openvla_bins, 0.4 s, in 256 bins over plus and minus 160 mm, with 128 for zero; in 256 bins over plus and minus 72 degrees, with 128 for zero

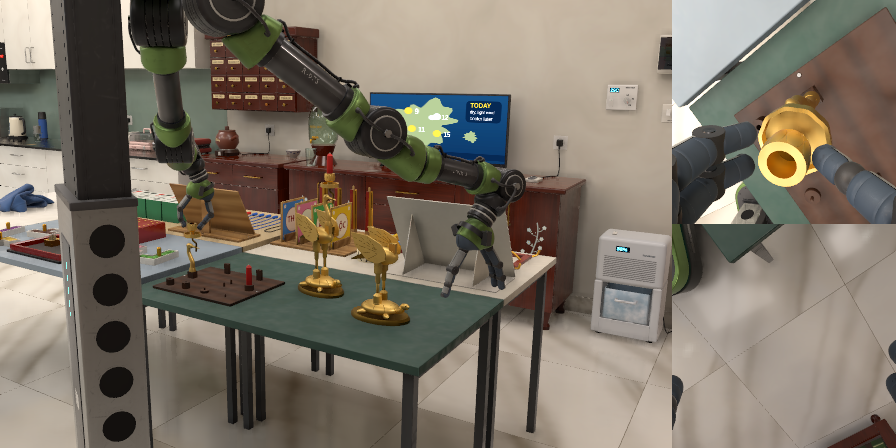R 303 138 1487, -1 98 21, 88 -9 46, 126, tips 0 -75 146, 12 74 147, -12 74 147. L -472 -1 2200, -26 96 13, 92 21 32, 35, tips 0 27 145, 12 -26 146, -12 -26 147. Base. Camera 1377, 1 -98 -21

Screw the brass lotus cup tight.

128 128 128 128 128 128 255 128 128 128 128 128 128 128 128 128 127 128 128 128 51 112 71 128 128 128 128 128 128 128 128 128 128 128 128
